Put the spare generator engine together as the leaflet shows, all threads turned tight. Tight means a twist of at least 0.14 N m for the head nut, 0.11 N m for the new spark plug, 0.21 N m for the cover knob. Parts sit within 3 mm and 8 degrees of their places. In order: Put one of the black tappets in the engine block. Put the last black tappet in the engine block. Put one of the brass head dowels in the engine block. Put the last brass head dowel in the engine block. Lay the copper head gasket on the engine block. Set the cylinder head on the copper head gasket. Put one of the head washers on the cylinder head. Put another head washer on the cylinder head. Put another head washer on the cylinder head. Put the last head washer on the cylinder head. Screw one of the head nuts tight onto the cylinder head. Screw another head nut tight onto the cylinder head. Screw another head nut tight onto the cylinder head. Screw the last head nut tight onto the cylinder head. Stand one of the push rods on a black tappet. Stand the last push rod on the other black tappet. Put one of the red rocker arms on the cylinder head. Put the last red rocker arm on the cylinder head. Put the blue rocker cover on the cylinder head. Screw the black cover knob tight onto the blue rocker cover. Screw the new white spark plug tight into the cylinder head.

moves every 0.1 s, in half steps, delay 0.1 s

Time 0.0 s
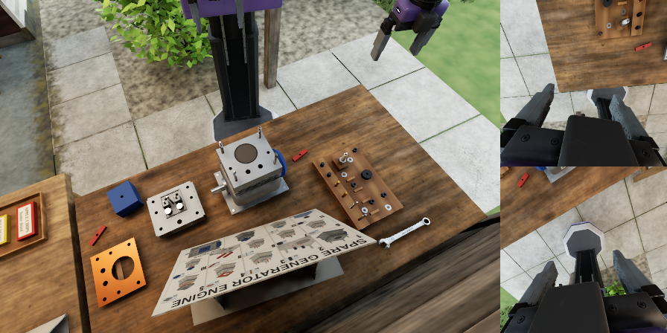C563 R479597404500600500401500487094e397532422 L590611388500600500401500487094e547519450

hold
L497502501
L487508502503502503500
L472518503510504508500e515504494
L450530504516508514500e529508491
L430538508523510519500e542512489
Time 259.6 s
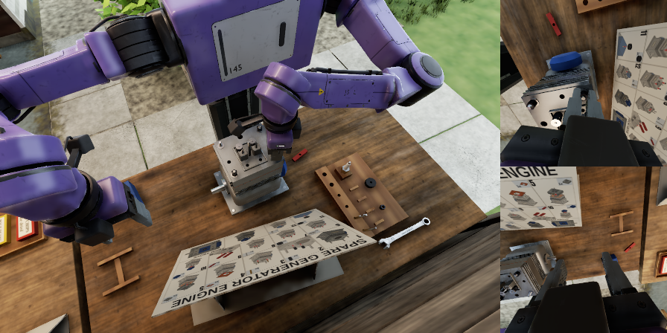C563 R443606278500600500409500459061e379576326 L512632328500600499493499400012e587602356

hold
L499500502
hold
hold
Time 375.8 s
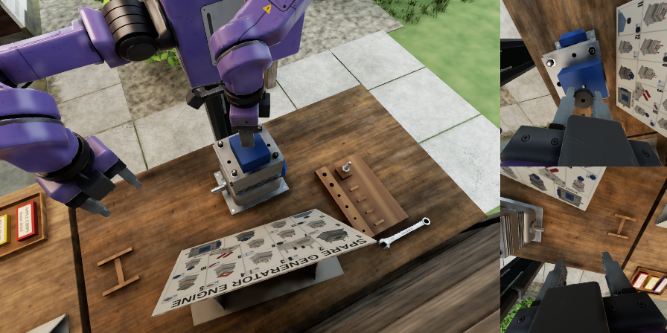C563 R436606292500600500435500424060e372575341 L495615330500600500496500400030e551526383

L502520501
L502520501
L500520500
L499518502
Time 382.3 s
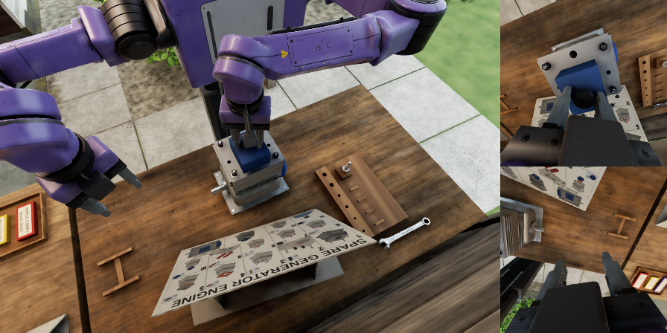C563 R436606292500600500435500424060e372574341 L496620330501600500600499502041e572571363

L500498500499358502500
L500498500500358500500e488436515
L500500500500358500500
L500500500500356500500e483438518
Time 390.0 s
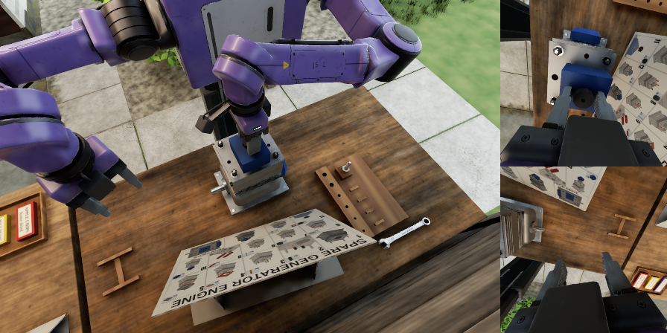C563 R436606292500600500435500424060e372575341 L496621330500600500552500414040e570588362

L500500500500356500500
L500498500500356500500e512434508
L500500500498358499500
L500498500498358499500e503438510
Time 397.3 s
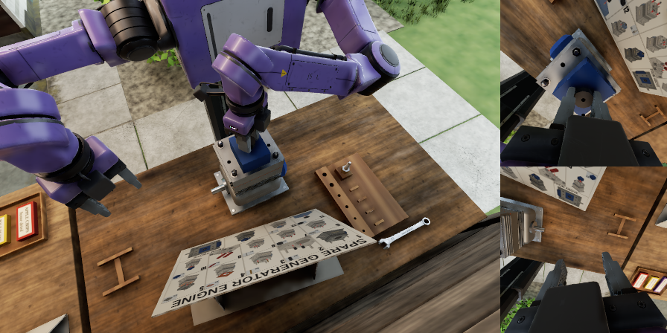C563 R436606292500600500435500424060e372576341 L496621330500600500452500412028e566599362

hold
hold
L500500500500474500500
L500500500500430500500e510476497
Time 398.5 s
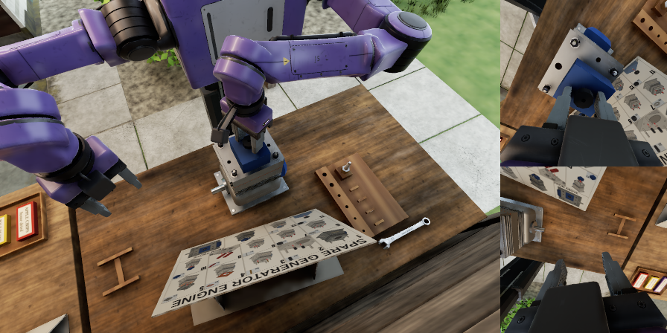C563 R436606292500600500435500424060e372575341 L496621330500600500582500443040e571582362

L500500500500356500500
L499500502500356500500e503436510
L502498501500356500500
L502498501500358500500e497436514
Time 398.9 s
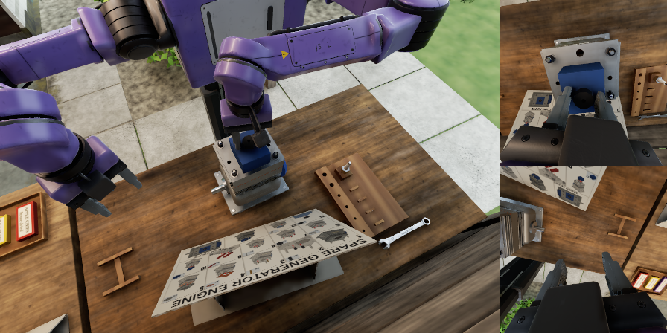C563 R436606292500600500435500424060e372575341 L495621330500600500597500523040e572571363

L502498501498358499500
L500500500500358500500e490438516
L500498500500358500500
L500498500500356500500e483438518
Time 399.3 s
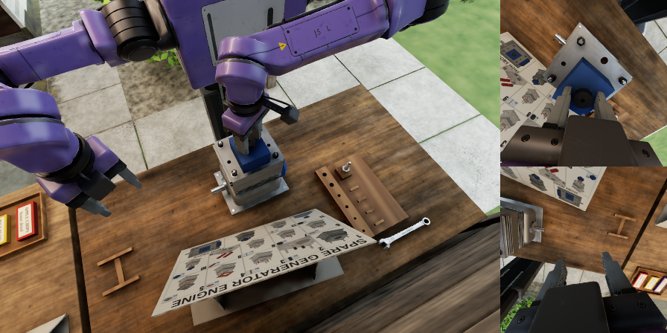C563 R436606292500600500435500424060e372576341 L496621330500600500548500587040e571560366

L500498500500356500500
L499500502500356500500e476440521
L500500500500358500500
L500500500500358500500e468440525
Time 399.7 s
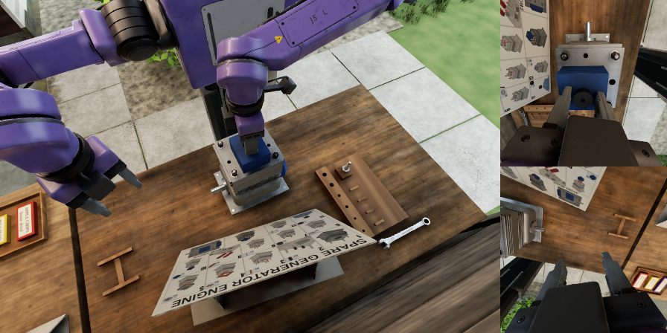C563 R436606292500600500435500424060e372575341 L496621330500600500467500594040e568549369

L500498500500358500500
L500500500500358500500e461442529
L502500501500358500500
L502500501500358500500e453448533
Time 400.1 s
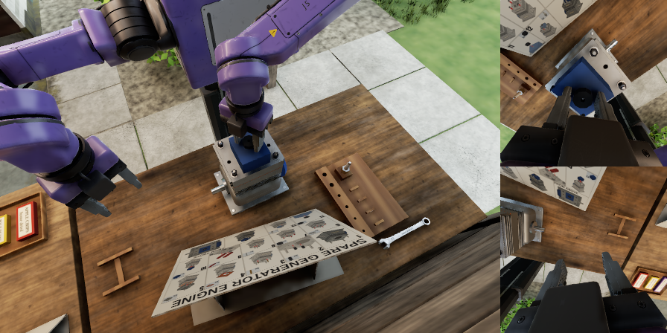C563 R436606292500600500435500424060e372575341 L496621330500600500408500539040e561538374

L502498501498356499500
L500498500498356499500e443454536
L500498500498356499500
L500500500499358502500
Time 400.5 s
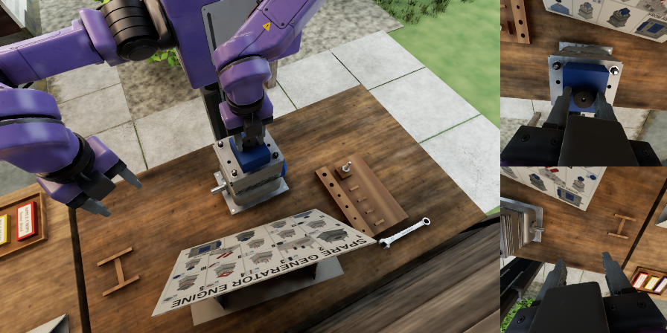C563 R436606292500600500435500424060e372575341 L496621330501600500410501457040e552529380

L500500500499382502500
L500500500499428502500e471486517
L500500500500470500500
hold
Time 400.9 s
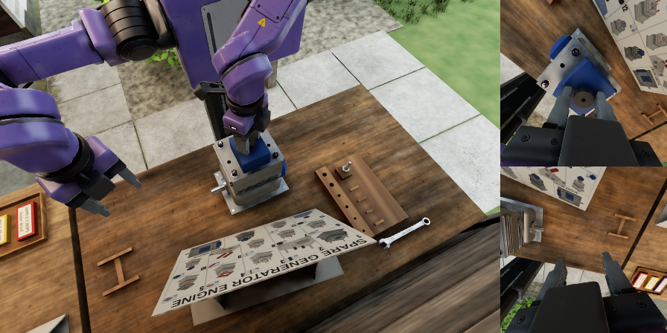C563 R436606292500600500435500424060e372575341 L496621330500600500452500413040e543524385

hold
hold
L499498502500500500492
hold
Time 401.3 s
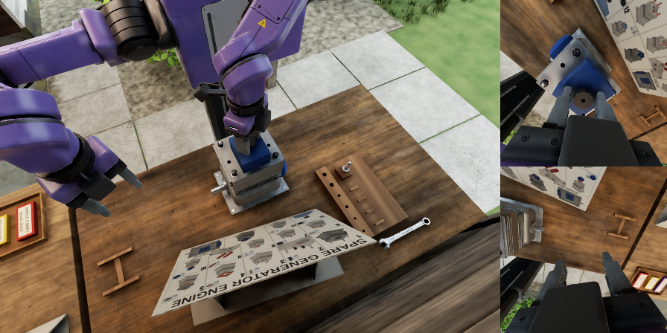C563 R436606292500600500435500424060e372575341 L496621330500600500452500412040e543524385

hold
L502500501500500500492
hold
L502500501500500500492
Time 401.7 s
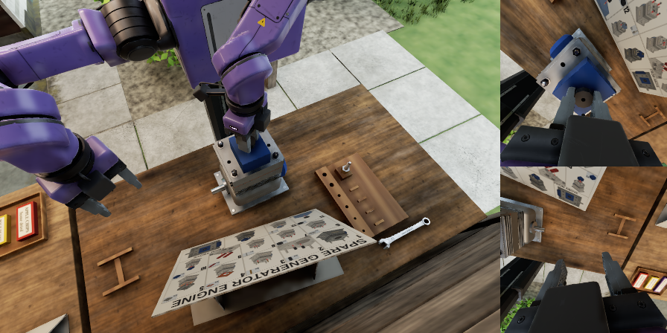C563 R436606292500600500435500424060e372575341 L495621330500600500453500412029e543524385

hold
hold
L502500501500508500500
L502500501500546500500
L502500501500588500500
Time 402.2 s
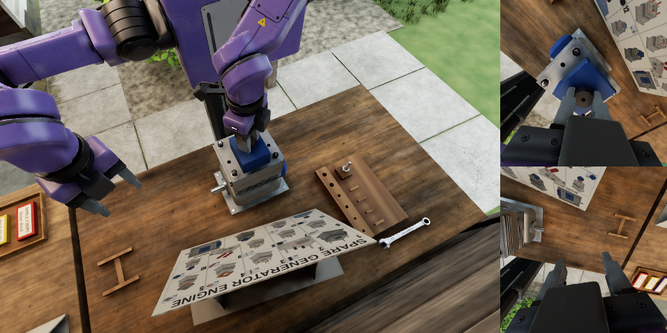C563 R436606292500600500435500424060e372575341 L495621330500600500451500413028e543524385

L502500501500620500500e558532467
L502500501500632500500
L502500501500636500500e562546460
L500500500500636500500
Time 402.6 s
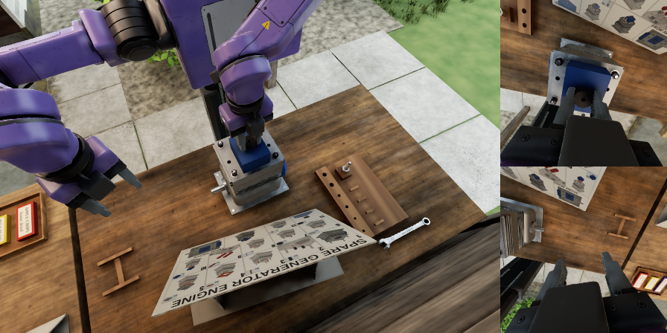C563 R436606292500600500435500424060e372576341 L496621330500600499407500463028e551528381

L500500500500638500500e555554464
L500500500500636500500
L500500500501638498500e545560467
L500500500501636498500
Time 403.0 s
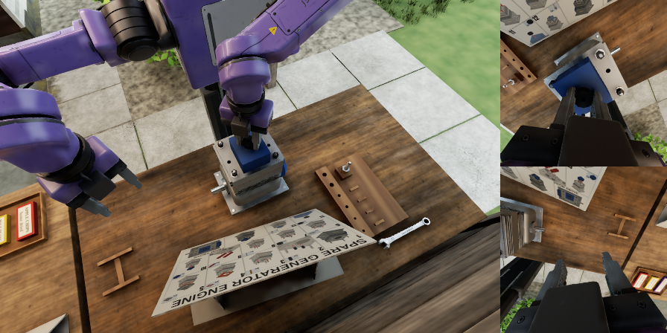C563 R436606292500600500435500424060e372576341 L496621330500600499409500541028e560536375

L500500500501636498500
L500500500501636498500e531562472
L500500500501638498500
L500500500501638498500e525564477
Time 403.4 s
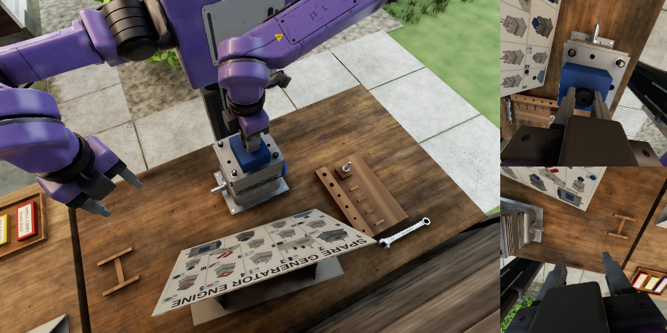C563 R436606292500600500435500424060e372576341 L496621330500600500466500594028e567546370

L499500502500636500500
L499500502500636500500e517566481
L499500502500636500500
L499500502500638500500e510568482
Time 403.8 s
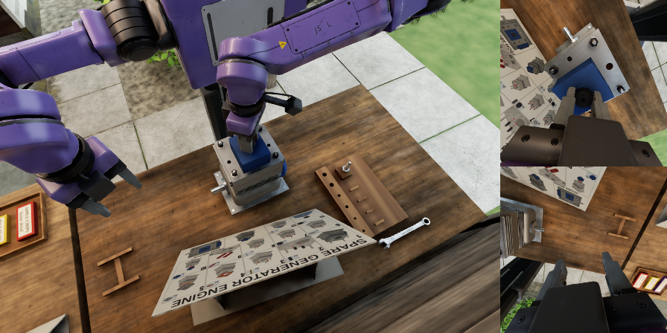C563 R436606292500600500435500424060e372576341 L496621329500600500543500590028e571557367

L499500502500638500500
L499500502500638500500e505568487
L499500502500636500500
L499500502500636500500e501566492
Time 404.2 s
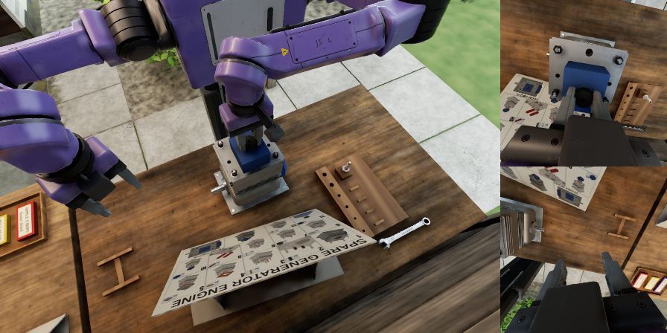C563 R436606292500600500435500424060e372575341 L496621329500600500595500531028e572568364

L499500502500636500500
L499500502500638500500e492566491
L501500503500638500500
L501500503500636500500e487566495
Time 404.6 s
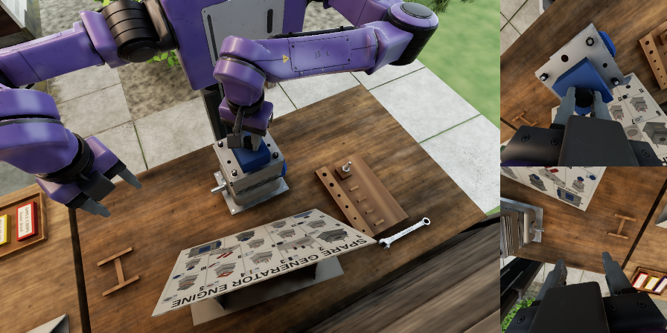C563 R436606292500600500435500424060e372576341 L496621329500600500588500453028e572578363

L501500503500636500500
L501500503500636500500e481566500
L501500503500638500500
L501500503500638500500
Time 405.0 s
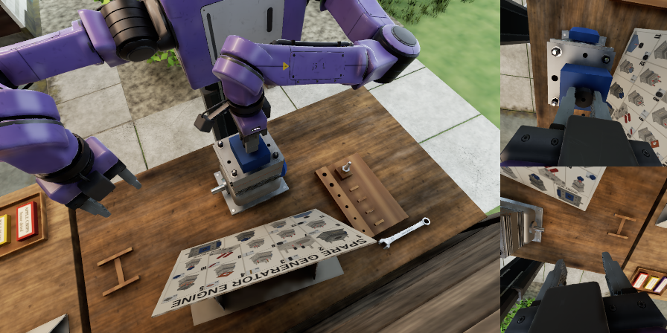C563 R436606292500600500435500424060e372576341 L495621330500600500528500404028e570589362

L502500501500636500500e476552502
L502500501500628500500
L502500501500592500500
L502500501500552500500
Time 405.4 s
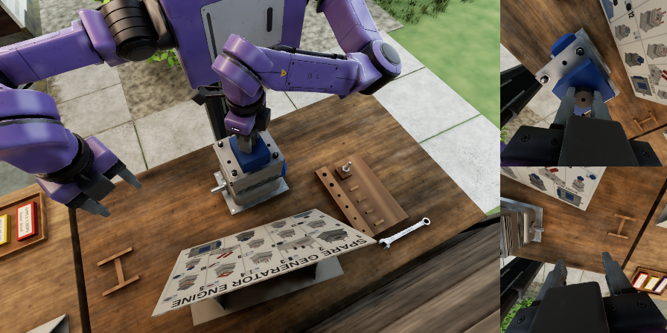C563 R436606292500600500435500424060e372576341 L495621330500600500454500411028e566598362

hold
hold
hold
L502500501500502500512
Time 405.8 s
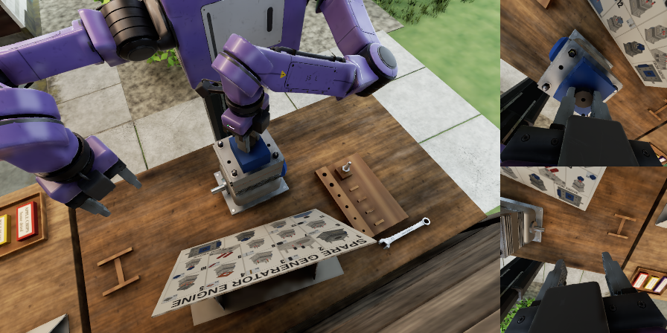C563 R436606292500600500435500424060e372576341 L496621330500600500442500418028e565600363

hold
hold
hold
L499500502500494500500
L500500500500456500500
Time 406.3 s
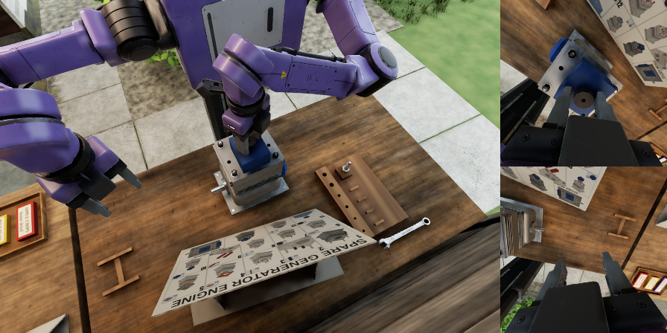C563 R436606292500600500435500424060e372576341 L496621330500600500441500419040e565600363

L500500500500414500500e513476498
L500500500500382500500
L500500500500376500500
L500498500500410500500
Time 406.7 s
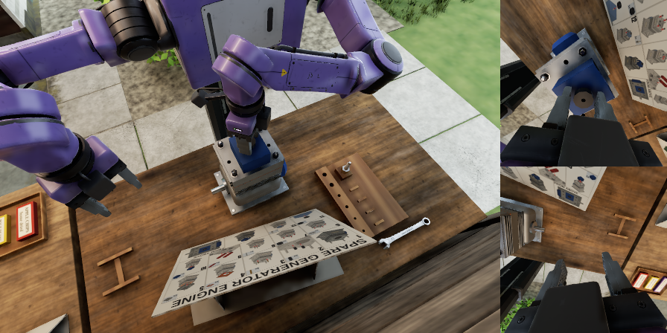C563 R436606292500600500435500424060e372575341 L496621330500600500476500403040e567596362

L500498500499452502500
hold
hold
L500500500500500500500
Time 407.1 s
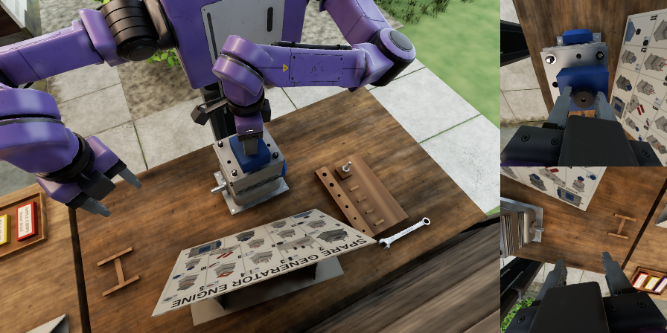C563 R436606292500600500435500424060e372575341 L496621330500600500516500401040e569591362

hold
L500500500500500500492
hold
L502500501500500500492
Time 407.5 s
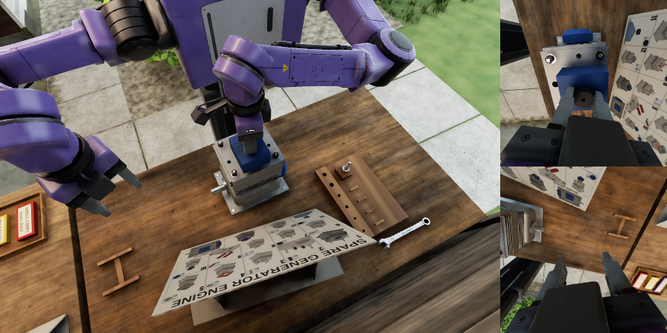C563 R436606292500600500435500424060e372575341 L496621330500600500516500401032e569591362

hold
L502500501500500500492
hold
L502500501500522500500
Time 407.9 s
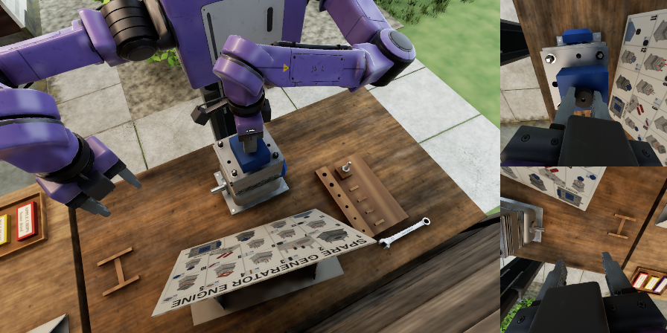C563 R436606292500600500435500424060e372575341 L496621330500600500516500401028e569591362

L502500501500558500500e489526501
L502500501500574500500
L502500501500558500500
hold
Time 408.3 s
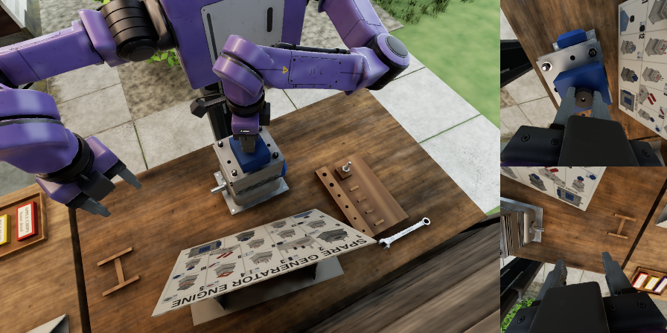C563 R436606292500600500435500424060e372576341 L496621330500600500490500401028e568594362

hold
hold
hold
L500500500500506500514
hold
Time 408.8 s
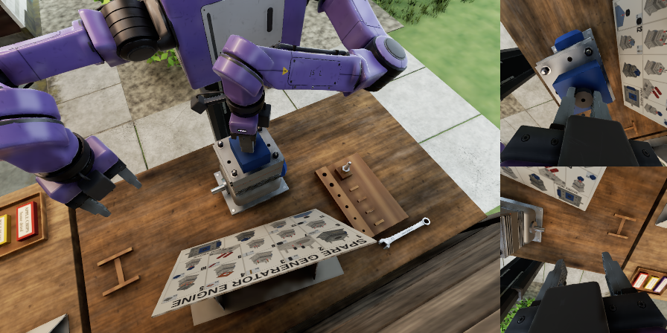C563 R436606292500600500435500424060e372576341 L496621330500600500484500401028e567595362

hold
hold
L499492502
L499480502
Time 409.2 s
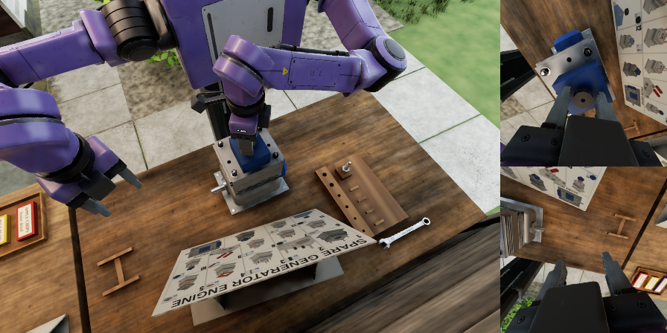C563 R436606292500600500435500424060e372576341 L496621329500600500481500402042e567596362

L512468502500490500500
L532462505500474500500
L565468507500450500500
L597482512500430500500e591468537
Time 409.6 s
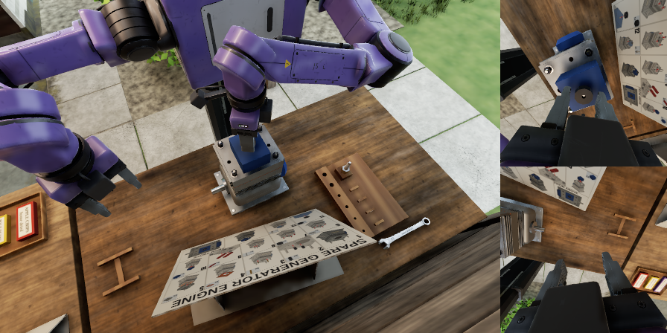C563 R436606292500600500435500424060e372576341 L497617330500600500486500401042e569591362

L622500514500416500500e605476553
L632518516500408500500e610492567
L632534516500406500492e605500576
L628546514500404500500e595508581
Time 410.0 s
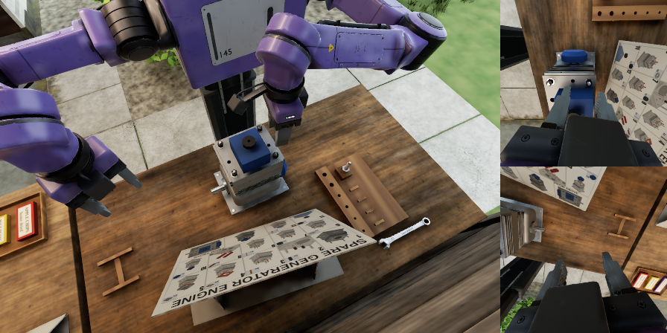C563 R436606292500600500435500424060e372576341 L515615332500600499530500405042e586587370

L624556515503404499492e583518584
L620566514503404499500
L616574514500406500495
L612582513500406500500
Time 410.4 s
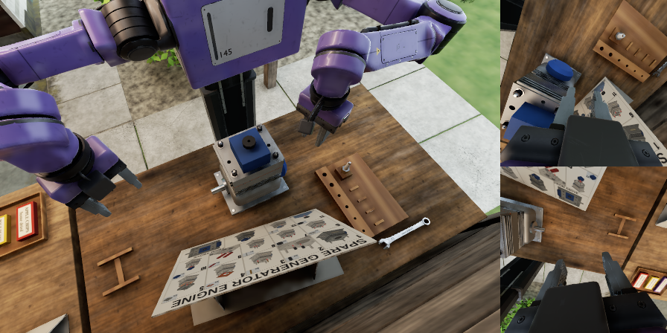C563 R436606292500600500435500424060e372576341 L536624334500600500577500436029e601589384

L607586514500406500500e545532585
L602590512501404498500e536534580
L594594511501406498500e528532573
L585598510501410498500e520528564
